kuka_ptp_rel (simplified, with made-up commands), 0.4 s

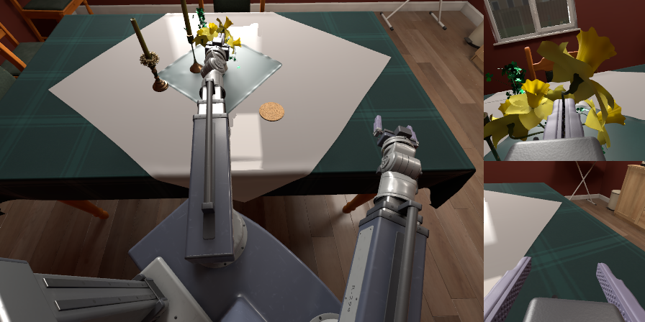R joints -17 6 3 -1 -20 1, 657 10 877, 90 26 -34, 28 -96 0, 80. L joints 47 38 41 49 -9 -54, 556 676 932, 76 64 -11, 64 -77 -8, 1. Torso joints 469. Camera 9 47 1403, 37 35 -86, 69 -72 0

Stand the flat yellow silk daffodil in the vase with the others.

L: PTP_REL {A1 -2.37, A2 3.0, A3 3.0, A4 -47.36, A5 -0.57, A6 45.46}
L: GRIP(0.0)
